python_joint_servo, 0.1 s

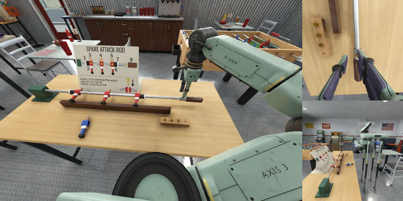R joints 76 112 -76 107 -64 96 -51, 648 -128 132, -1 0 -100, 100 -5 -1, 25. Torso joints 605. Base. Camera 235 8 494, 67 7 -74, 10 -99 0
arm.servo_j([1.321, 1.953, -1.326, 1.876, -1.125, 1.675, -0.897])
arm.gripper.move(0.025)
torso.move(0.605)
base.move(0.000, 0.000, 0.000)

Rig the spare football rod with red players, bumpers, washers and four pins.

arm.servo_j([1.388, 1.948, -1.248, 2.013, -1.084, 1.681, -0.660])
